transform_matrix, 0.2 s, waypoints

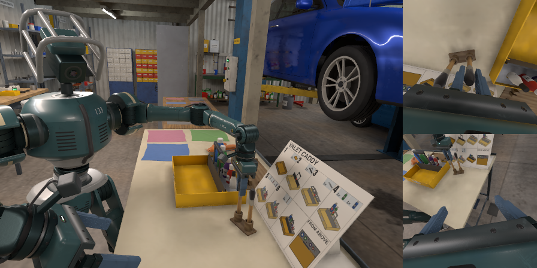R 612 -188 271, 14 81 -58, 99 -16 0, 110. L 577 319 134, 0 -1 -100, -75 66 0, 23. Base. Camera 937 -367 588, -59 74 -31, 77 64 4
right matrix: 0.092 0.986 0.137 0.612 0.569 -0.165 0.805 -0.188 0.817 0.003 -0.577 0.271; gripper: 0.110
left matrix: -0.657 -0.754 -0.003 0.577 -0.754 0.657 -0.006 0.319 0.007 -0.002 -1.000 0.134; gripper: 0.023
base: 0.000 0.000 0.000

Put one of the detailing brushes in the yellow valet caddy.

left matrix: -0.657 -0.754 -0.003 0.576 -0.753 0.657 -0.008 0.319 0.008 -0.003 -1.000 0.134; gripper: 0.016
